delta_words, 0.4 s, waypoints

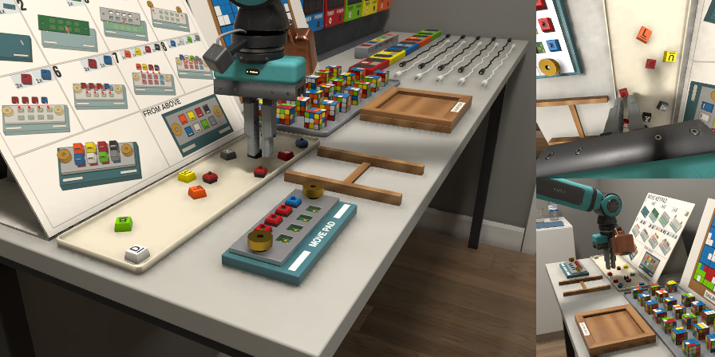R -12 248 678, 0 100 0, -94 0 35, 9. Camera 293, 0 40 92, 100 1 0

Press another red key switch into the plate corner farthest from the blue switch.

R right 1 down 17 near 1 tipaway 0 open 1
